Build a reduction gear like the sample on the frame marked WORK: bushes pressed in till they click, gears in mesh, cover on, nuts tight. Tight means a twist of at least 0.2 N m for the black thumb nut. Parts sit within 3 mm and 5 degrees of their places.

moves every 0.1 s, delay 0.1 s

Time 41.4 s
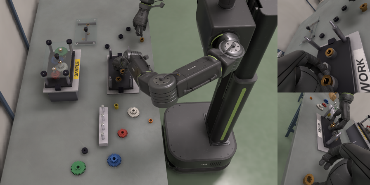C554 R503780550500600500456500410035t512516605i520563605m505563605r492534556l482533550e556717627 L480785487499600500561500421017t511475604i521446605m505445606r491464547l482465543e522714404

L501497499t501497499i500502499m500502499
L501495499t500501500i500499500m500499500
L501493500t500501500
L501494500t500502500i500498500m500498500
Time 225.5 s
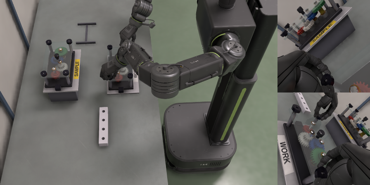C554 R487773515501600499421500439016t511525604i519554605m502554604r492534552l482533548e518705601 L467773467500600500600500507016t514476604i522446606m504447605r492466552l483467547e522703405

R500499499500523501500i499477490m503481490r500500498l501500498 L500499498500515500500t504461478i495524489m501518491r500500498l500500498
R499499501500520501500i502476489r500500498 L500499499500513501500t503458474i494527487m500519489r500500498
R499499502500517501500 L500499499500511501500t503456472i496528486m499520489r500500498l500500498e504498495
R500499500500514500500m500480489r500500498l500500498 L500499498500510500500t502456472i497529486r500500498
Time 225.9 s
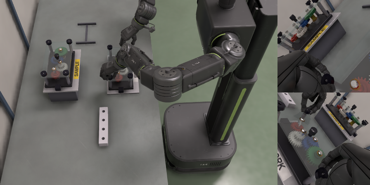C554 R486773515500600499408500460017t509525604i519553605m505555604r492534550l483533546e515706598 L467773467500600500600500490015t516475604i520446606m502450604r492466550l482467545e524703402

R500499499501511500500t510541474i496479490 L500499499500508500500i495528486r500499498l500499498
R501499499501509500500 L500499499500507500500
R501499499500508500500 L500499499500506500500
R501499498500507500500t512541473i494481491m496479488r499501499l500501499 L500499499500506500500
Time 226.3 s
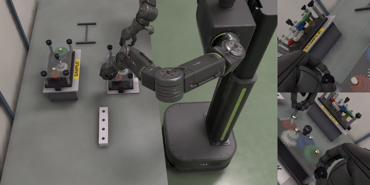C554 R486773515500600500404500473016t509525603i523551604m508555604r492534548l482533544e514707595 L466773467500600500598500481015t518476604i520446606m503451604r492466548l482466543e526702401

R501499498500506500500e496497493 L500499499500506500500t498456472m501516491r499499499l500499500
R501499499500506500500 L500499500500506500500
R500499499500506500500e496492491 L501499500500505500500
R500499499500505500500t515541473i494481491m499478488r500501499l500501499 L501499501500505500500
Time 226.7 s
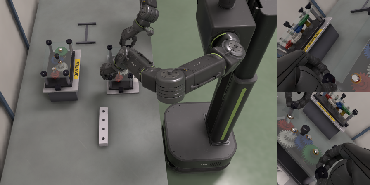C554 R486773515500600499402500481015t507526603i523551604m505555604r491534548l482534543e512706593 L466773466500600500597500475015t520476604i521446606m506450604r491465547l482465543e526702400

L501499501500504500500t495456471m498515491r500499499
hold
R500499502t518542472r500501500 L502499501500502500500
Lt493456471m498514492
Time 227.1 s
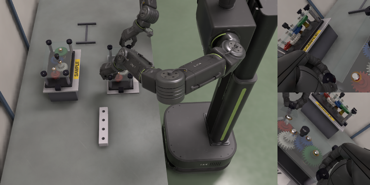C554 R486773514500600500402500483017t505524603i515553604m503555604r492535547l482535543e511705591 L466773466500600500596500472014t514475604i521445606m507451604r491464547l482465543e527702400

Rt518543472m501481490 Lt514465477i494530486m497519489
Lt512483490
Rt513545471i502477490m501489495 Lt510494499i495524488m496519490
Rt509542474m502494497 Lt510492496i495525487m496521488
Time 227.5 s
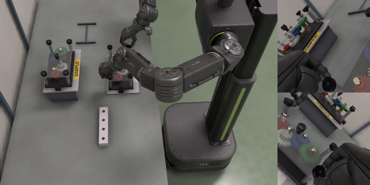C554 R486773517500600499401500483012t514525603i513555605m502544600r492536547l482535543e512705592 L465773468500600500596500471000t504443589i519452605m507452603r491464547l482465543e526702400

R502498493500501500500t503520493i501489497m501499500 L506500497500501500500t509497499i496520490m497516491r500500501
R502499492500501500500t498499500i494498499m499503501 L506500496500502500500t507514509i498504497m499503497r500500503l500500502
R502499492500502500500t499498500i492500499m499505501 L507500496500503500500t505532513i499488500m498490501r500501505l501502505
Rt499497500i496500500m499506502e497495492 L507500496501503499500t504538513i500485500m498486501r500502505l500501504
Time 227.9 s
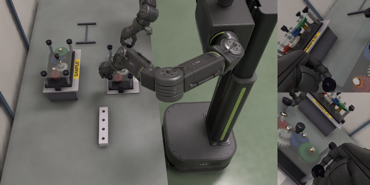C554 R486773517500600500401500485015t514523604i515557605m502543600r492536547l482535543e512705592 L465773468500600500595500469000t504449593i520449605m507449605r491464549l482466545e527702399

R501499493500501500500t500497500i498501500m499506502 L504500496501503499500i500486500r500501503
Rt500495500i499502500m499508503 L503504497t505533509i500492500r500500502l500500501
Rt500494500i501506499m500515504r500498502l500499501 L500506496500502499500t507530506i500498500r500500502l500500501
Ri503508499m502520505r500498505l500498505 L501506496500502499500t507533506l500500501
